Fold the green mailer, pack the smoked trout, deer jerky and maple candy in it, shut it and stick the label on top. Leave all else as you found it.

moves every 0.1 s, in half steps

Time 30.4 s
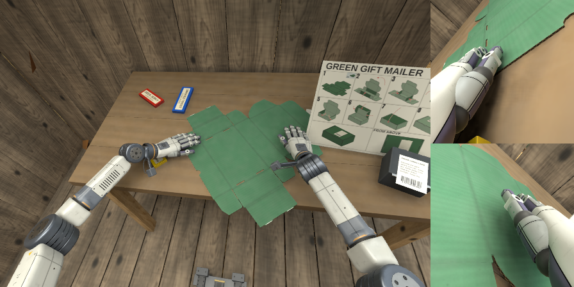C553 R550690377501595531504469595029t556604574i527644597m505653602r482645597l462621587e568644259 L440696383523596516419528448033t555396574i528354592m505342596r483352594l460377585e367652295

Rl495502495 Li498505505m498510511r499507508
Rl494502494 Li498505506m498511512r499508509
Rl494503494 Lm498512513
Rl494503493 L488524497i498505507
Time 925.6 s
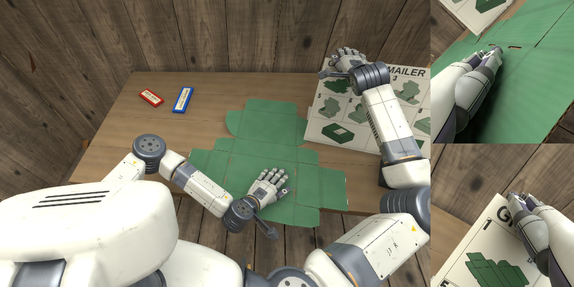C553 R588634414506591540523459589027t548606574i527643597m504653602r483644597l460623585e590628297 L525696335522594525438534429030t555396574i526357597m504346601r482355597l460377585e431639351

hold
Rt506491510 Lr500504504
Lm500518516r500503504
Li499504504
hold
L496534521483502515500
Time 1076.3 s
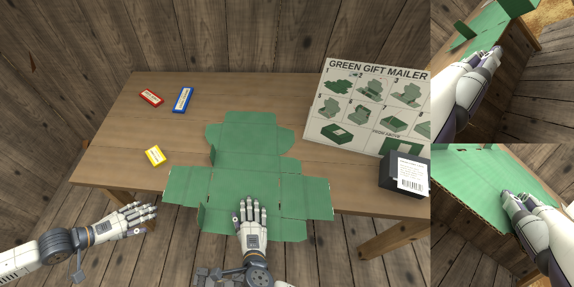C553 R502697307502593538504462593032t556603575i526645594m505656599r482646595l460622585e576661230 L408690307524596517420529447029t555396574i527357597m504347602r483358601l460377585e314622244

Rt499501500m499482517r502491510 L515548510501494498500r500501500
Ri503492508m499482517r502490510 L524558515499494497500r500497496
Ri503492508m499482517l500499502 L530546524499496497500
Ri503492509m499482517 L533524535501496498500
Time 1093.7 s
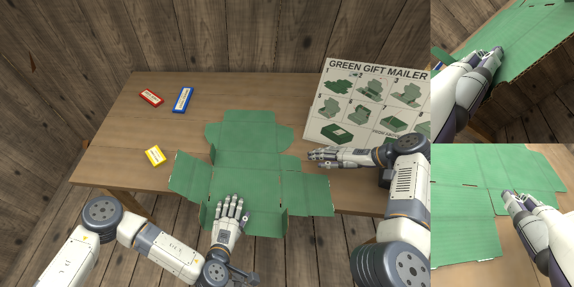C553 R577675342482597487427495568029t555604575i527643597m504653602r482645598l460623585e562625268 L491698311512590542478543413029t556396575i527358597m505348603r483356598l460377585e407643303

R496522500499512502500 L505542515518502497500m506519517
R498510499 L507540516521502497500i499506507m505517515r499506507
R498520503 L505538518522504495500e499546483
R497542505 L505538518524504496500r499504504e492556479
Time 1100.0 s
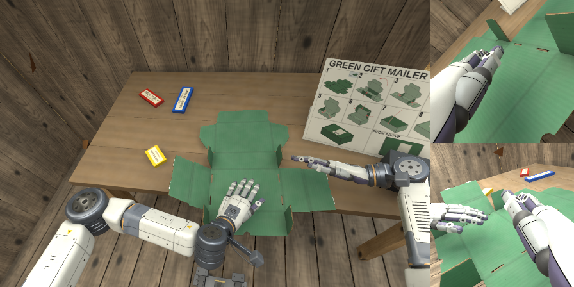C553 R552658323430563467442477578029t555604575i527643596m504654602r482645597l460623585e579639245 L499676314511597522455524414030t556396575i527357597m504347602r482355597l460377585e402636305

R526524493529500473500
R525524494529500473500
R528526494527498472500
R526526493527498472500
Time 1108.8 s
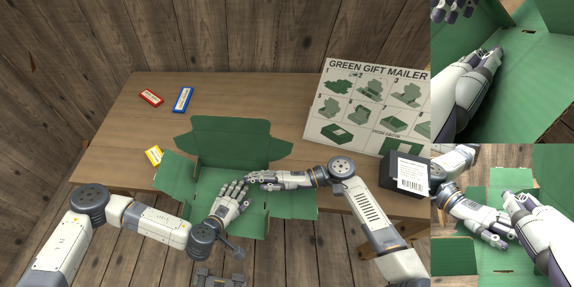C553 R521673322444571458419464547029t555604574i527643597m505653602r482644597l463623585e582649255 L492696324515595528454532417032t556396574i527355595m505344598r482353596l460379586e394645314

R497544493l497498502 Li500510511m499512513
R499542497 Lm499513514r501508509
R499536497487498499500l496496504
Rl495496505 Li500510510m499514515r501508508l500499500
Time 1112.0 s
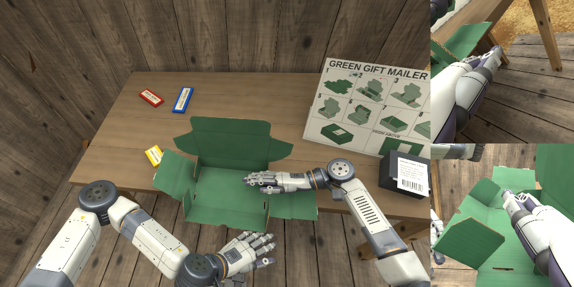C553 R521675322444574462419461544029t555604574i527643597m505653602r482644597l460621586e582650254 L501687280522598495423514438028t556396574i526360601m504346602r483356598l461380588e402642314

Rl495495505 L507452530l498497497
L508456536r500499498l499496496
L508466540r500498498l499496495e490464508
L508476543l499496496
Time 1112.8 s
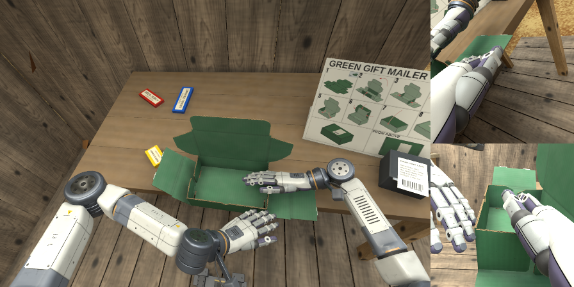C553 R521674322444574462419461544029t555604574i527643597m505653602r482644597l460623585e582649254 L503676291521598494422513438028t556396574i526360601m504346602r483355597l460378586e399633317

Lr498498497l499496494
hold
Rl494493507
Lr498499499
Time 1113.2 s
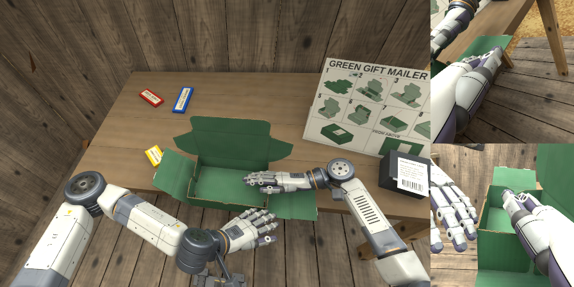C553 R521674322444574462419461544029t555604574i527643597m505653602r482644597l460624584e582649254 L503676291522597495422514438028t556396574i526360601m504346602r483354596l461376583e399633317

R501536498479500499500 Lr498500500l498496495
R502542501493500496500
R500546504507500493500l494491508 Ll498498497
R501548506513500491500 Ll498499499
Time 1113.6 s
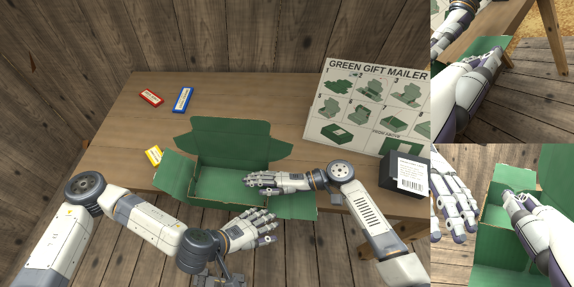C553 R521677323447580472417459538029t555604574i527643597m505653602r482644597l459621587e583650252 L504676291522597495423514438028t556396574i526360601m504346602r481354596l460375582e399633317

R500546507515500491500e503500495 Lr500501501
R498542511517498492500l496495505 Ll498500500
R496538514519496493500 Ll498499498
R492534516519496493500l497495504 Lr501500500
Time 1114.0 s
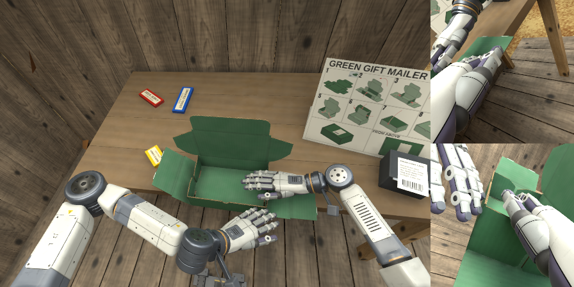C553 R521681327452587491415456527029t555604574i527643597m505653602r482644597l456620588e584649250 L504676291522597495423514438028t556396574i526360601m504346602r481355597l460376584e399633317

R487532518516496493500l498494505
R479528515505496496500l500496504 Ll499500500
R475526510t499500501l502499502 L494504501501502503500
R482526505494500499500l503499501 L469504490511510509500
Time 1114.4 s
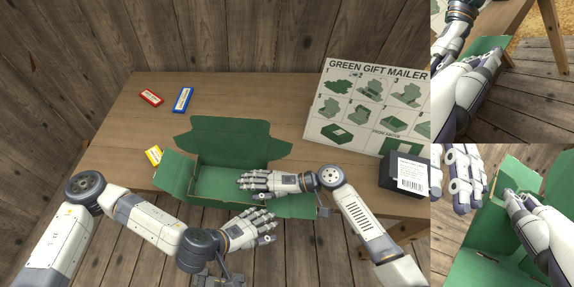C553 R517682329454589497413455522029t556604573i527643597m505653602r482644597l457618590e583651251 L502676291520598496422514439028t556396574i526360601m504346602r482355597l459376583e399632317

R492524502494500499500t499500502l502499501 L441502482520518513500l501501502
Rl501500500 L421504486520526513500e439462504
Rt499499503l501501500 L412510501515530510500e404464499
Rt500498503l502501499 L403518519508536503500e371474480
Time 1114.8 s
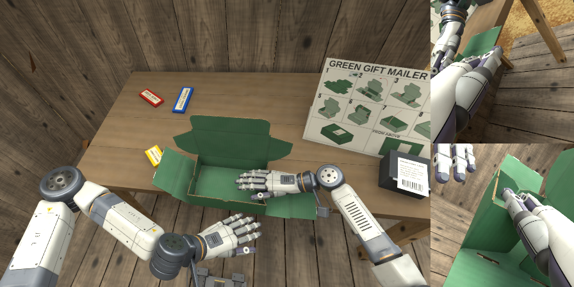C553 R516682329454589497413455522029t557604573i527643597m505653602r482644597l459620589e582652252 L486677290514599506411515458028t556396574i526360601m504346602r482355597l460377585e387626317

Rt498499503l502501499 L398522531503538499500e350474465
Rt498499503l502502498 L398524535498538499500
Rt497500502 L399522536498536499500
R501524498l500502497 L398518538499532497500
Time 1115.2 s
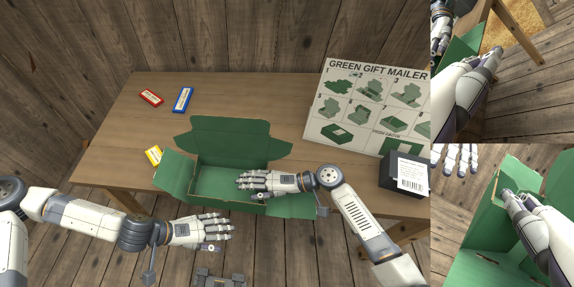C553 R516682329454589497413455522030t557604574i527643597m505653602r482644597l461622587e582651252 L467681295516599503403516480028t556396574i526360601m504346602r482355597l460377585e357619308

Rt497500502l500501498 L401512537499526497500e415414440
Rl500501498 L414508531499518497500
Rt497500503 L431504528498510499500e466426460
Rl499501497 L436502526500506500500e464460459
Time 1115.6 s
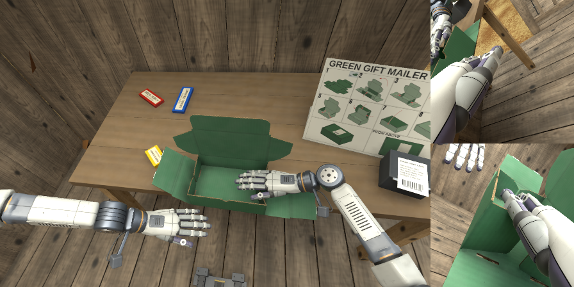C553 R516682329454588496413455522030t557604574i527643597m505653602r482644597l461622586e582651252 L447682301519598501402519494028t556396574i526360601m504346602r482355597l460377585e343603296

Rt497499503l499501497 L430502529500506500500e437522442
Rt498499503l499501497 L417502531500508500500e417566422
Rt497499503l499501496 L405500530498508499500e419564411
Rl499502496 L399498533499508497500e435544412
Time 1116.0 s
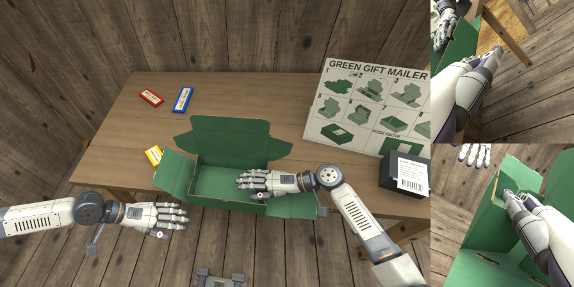C553 R516683329454588496413456523029t556604574i527643597m505653602r482644597l460624584e582651252 L429682307520598500402520499028t556396574i526360601m504346602r482355597l460377585e327611281

Rl499503494 L398500535499508497500
Rl500501497 L395500536498510499500
Rl500499500 L397500537500508500500
Rl500498502 L397500540501508498500
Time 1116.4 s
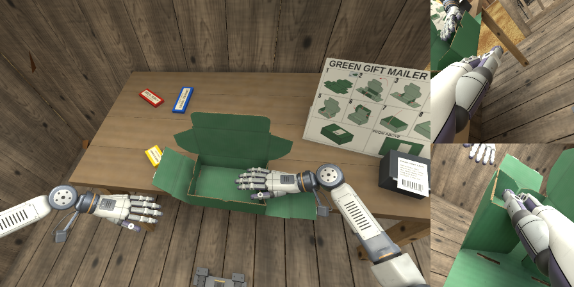C553 R516683329453588495413456523029t555604574i527643597m505653602r482644597l460625580e582651252 L407682314522598499403522504028t556396574i526360601m504346602r482355597l460377585e319617266

Rl500499502 L413496549499506497500
Rl500499502 L440486566499502497500
Rl500499502 L472478582499498497500e518490539
Rl500499502 L502474586499496497500e526484556
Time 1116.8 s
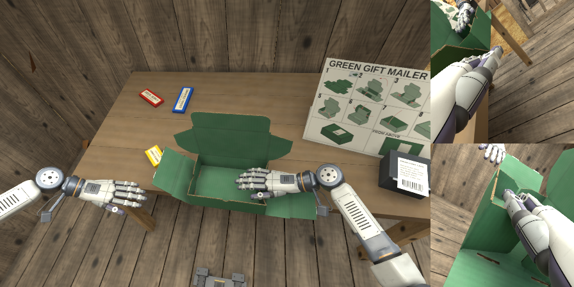C553 R516683329453588495413456523029t555604574i527643597m505653602r482644597l459624582e582651252 L396678328525597499403525505028t556396574i526360601m504346602r482355597l460377585e319617266

Rt497499504l500499503 L521472587499494497500
L529472586499494497500
Rt498499504l500498503 L524480567499494497500
L513492536
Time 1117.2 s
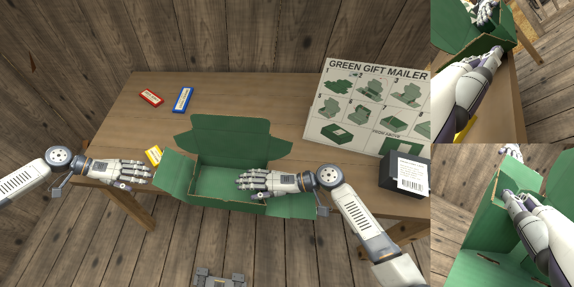C553 R516682329453588495413455523030t557603574i527643597m505653602r482644597l460623584e582651252 L401673343527596499404527501028t556396574i526360601m504346602r482355597l460377585e325615278

Rt498499503
Rt497499504l501499501 L501500503
Rt498498504
hold
Rl500499501
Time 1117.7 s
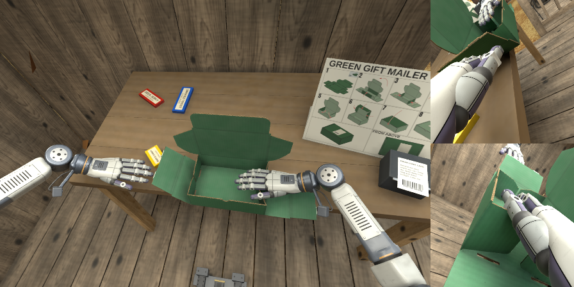C553 R516682329453588495413455523029t555604574i527643597m505653602r482644597l461622585e582651252 L401673343527596500404527501028t556396574i526360601m504346602r482355597l460377585e325615279

Rt497499504l500499502 L501504503
L502504504
Rt497499503l500499501
Rt498498504l499500500
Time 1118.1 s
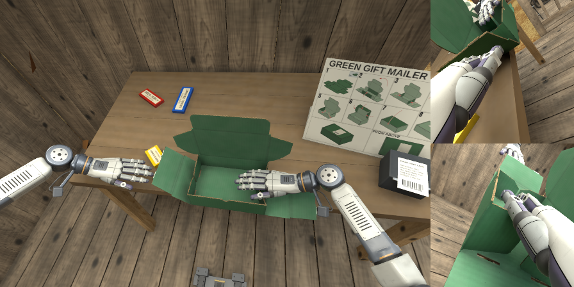C553 R516682329453588495413455523029t555604575i527643597m505653602r482644597l461622586e582651252 L401673343527596500404527501028t556396574i526360601m504346602r482355597l460377585e326615279

Rt498498504
Rt499498503
Rl500500499 L505500503
Rt499499503l500499500 L533488504499504497500
L562474506500508496500
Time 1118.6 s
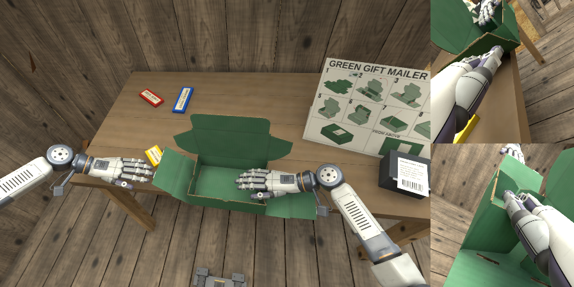C553 R516682329454588495413456523029t555604575i527643597m505653602r482644597l460623585e582651252 L403672343528596500404528502028t556396574i526360601m504346602r482355597l460377585e326615280

Rl500499501 L578470507500510496500
Rt498499503 L581472506499510494500
Rt497499504l500499501 L581478503498510492500e531514538
Rl500499502 L580486500498510492500e532524539
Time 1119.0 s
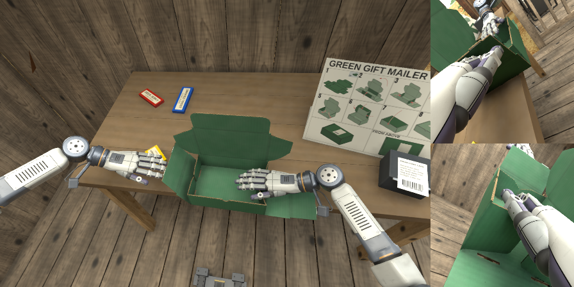C553 R516682329453588495413456523029t556604574i527643597m505653602r482644597l460622585e582652252 L418666344531595497405531508028t556396574i526360601m504347602r482355597l460377585e333615288

Rt497498504e499502497 L578496499498510492500e534532536
Rt497499503 L577502498498510492500e532526532
Rt497498504l501500500 L553504498m500496496e522520521
Rt497499504 Lm500495495e509508508
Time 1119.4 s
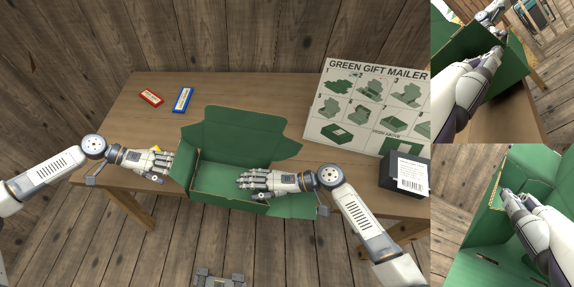C553 R517682329453588496414455523030t558603574i527643597m505653602r482644597l460622586e582651252 L433665343537593494408538514026t556396574i526360601m504350606r482355597l460377585e338621295

Rt497499504
Rt497499504 Lm500498497
Rt493500504 Lm501497495
Rt492500505 Lm500498497
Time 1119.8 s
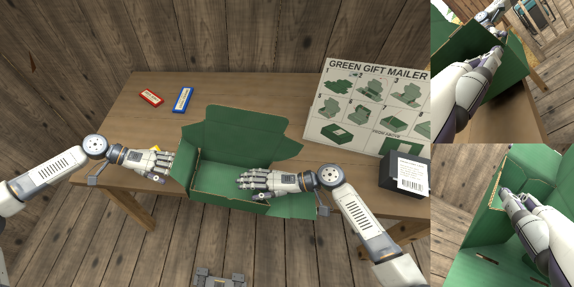C553 R517682329452588495414455523030t559603574i527643597m505653602r482644597l460623585e582651252 L434665343537593494408538514026t556396574i526360601m504351607r482355597l460377585e339621295

Rt492500505 Lt512510505i500502502m501499499r500503503l500501500
Lt523535522i499514512m501510508r501524517l501511509
Rt492500505 Lt512565539i498524518m502525515r504575518l507547519
Lt475585544i498523515m502529513r507596481l516576496
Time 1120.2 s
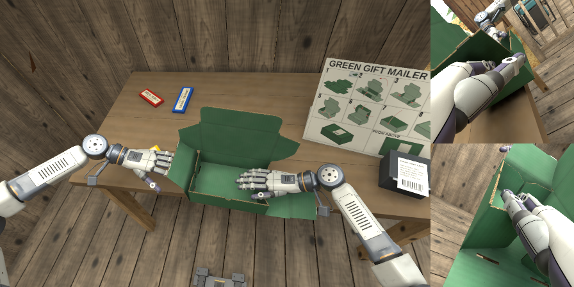C553 R516682329453588495414455523029t555604575i527643597m505653602r482644597l461623585e582651252 L434665343537593494408538513042t577429596i525376615m504368619r484389617l462395598e339621295

Rl499500500 Lt445580528i499518509m502525506r506571453l516566467
Rt496499503 Lt452551509l519529458
Lt470526498m501506499r501504482
Lr501501493l501501493
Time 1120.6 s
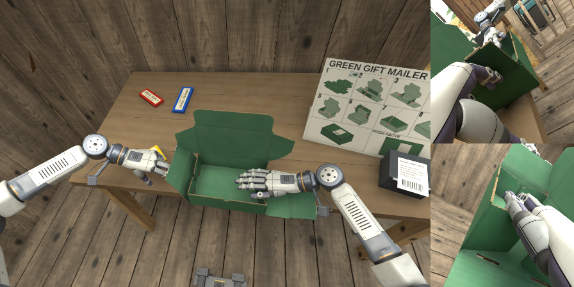C553 R516682329453588495413455523029t552605575i527643597m505653602r482644597l460623584e582651252 L434665343537593494408538514096t522508624i524394624m506395625r490460571l478461562e339621295

Rt498499503 Lt493504499m501500500r500500495l501500498
Rt500499503l500499501
Lm501498500
Rt499499502 Lt499500500
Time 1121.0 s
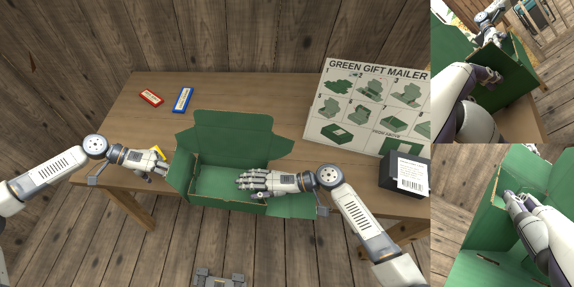C553 R516682329453588495413455523029t555604575i527643597m505653602r482644597l460623585e582651252 L434665343537593494408538514096t516512623i524394624m506396626r490460566l479461560e339621295

Rt498498503l500499501 Lm501497500
Rt499498503 L493504503
Rl500499502 L480504506m500497499
R502522501499500497500 L474502507m500497499
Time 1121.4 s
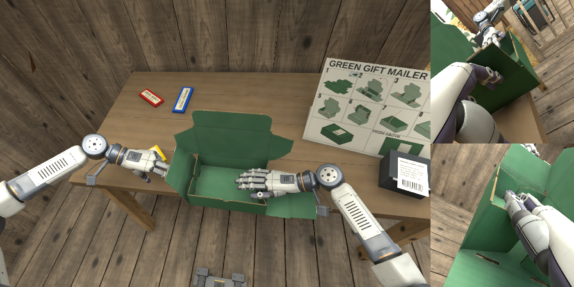C553 R516682329453588496413456523029t552605574i527643597m505653602r482644597l460623585e582651252 L432665343537593494408537514096t515512623i524394624m507395626r490460566l479461560e338621294

R501520506504500498500 Lm500497499
R504520509507500497500t502498503l499500500 Lm500499500
R503520511509500496500 L501502503500500500500m499500500
R503518511509500496500 Lm499501500
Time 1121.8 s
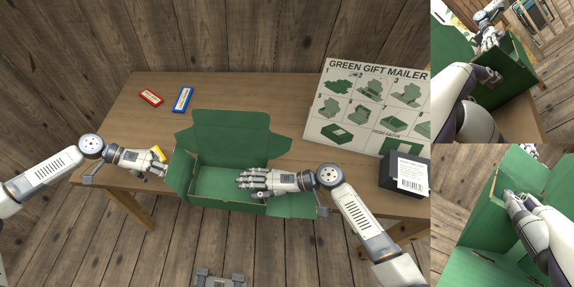C553 R517682331455589501413455520029t556604574i527643597m505653602r482644597l460623585e582651252 L430665343537593494408537514096t515512623i524394624m507393625r490460566l479461560e337622293

R501518513509500496500t499499503
R501518513508500495500l501500500
R502520508t498499503 L502502504
Rt498498504
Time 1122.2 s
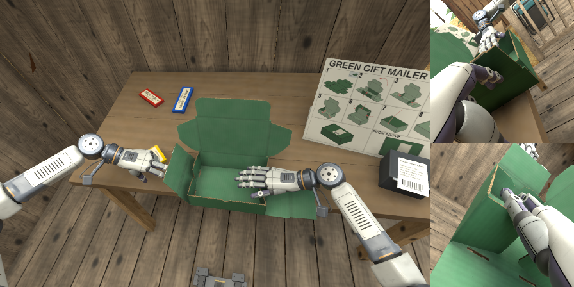C553 R517682333456590505412456518029t558604573i527643597m505653602r482644597l460623585e582651252 L430665343537593494408537514096t515512623i524394624m506394625r490460566l479461560e337622293

Rt498498504
Rt497498504
Rt497499504
Rt497499504 L513494501
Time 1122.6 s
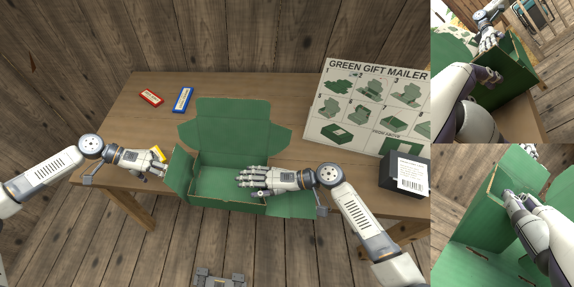C553 R517682333456590505412456518029t556604574i527643597m505653602r482644597l460623585e582651252 L430665343537593494408537514096t515512623i524394624m506394625r490460566l479461560e337622293

L529482499499500497500e510486511
L543474496
L547474496
R500522500498500499500 L536480499m501499500
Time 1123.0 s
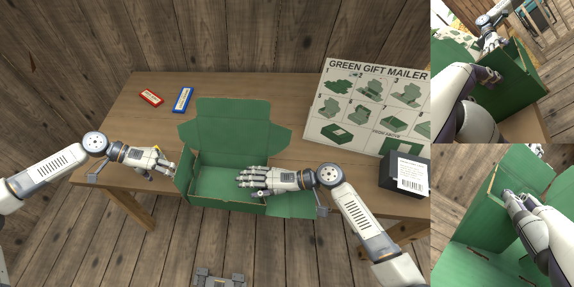C553 R517682333456590505412456518029t556604574i527643597m505653602r482644597l460623585e582652252 L436661342538592494409539514096t515512623i524394624m506394625r490460566l479461560e340619296

R499522497494500499500 L518490502501498498500
R499522494491500499500
R498524492491500499500 L499502502498500499500m500499500
R498524492491500499500
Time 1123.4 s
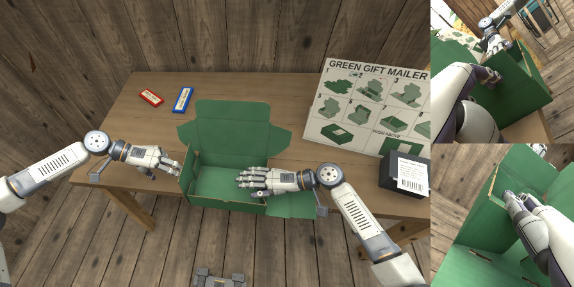C553 R517682332455589502413456519029t553604575i527643597m505653602r482644597l460624584e582652252 L439659342539592495409539513096t515512623i524394624m507394625r490460566l479461560e340619296

R498524492490500501500 Lm500499500
R500524493491500499500t501498502l499499501
Rt503498502
Rl499498501 Lm499499500
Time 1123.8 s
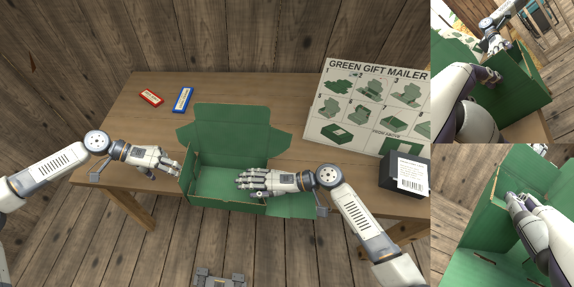C553 R516682330455589499413456521028t551605575i527643597m505653602r482644597l460624584e582652252 L439659342539592494409539513096t515512623i524394624m507393625r490460566l479461560e340619296

R503524499496500500500t505497502l499498501
Rt503497502l499498502
Rl499499501
Rt506497502
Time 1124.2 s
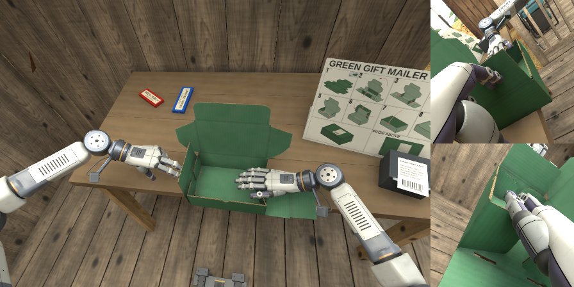C553 R516682330455589499413456521028t552605574i527643597m505653602r482644597l460622585e582652252 L439659342539592494409539514096t515512623i524394624m506393625r490460566l479461560e340619296

Rt504497502l500499501
R501524498496500500500 Lm500501500
R501524494494500501500t504497502l500500501
R501524491493500500500t503497503
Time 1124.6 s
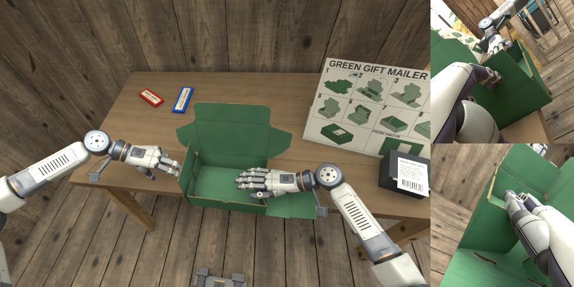C553 R516682330454589498413456521028t553605574i527643597m505653602r482644597l460623585e582652252 L439659342539592494409539514096t515512623i524394624m506394625r490460566l479461560e340619296

R499526490493500500500t504497503l500499502
R501526491493500500500t504497503 Lm501500500
R501526494
Rl499499500 Lm501499500
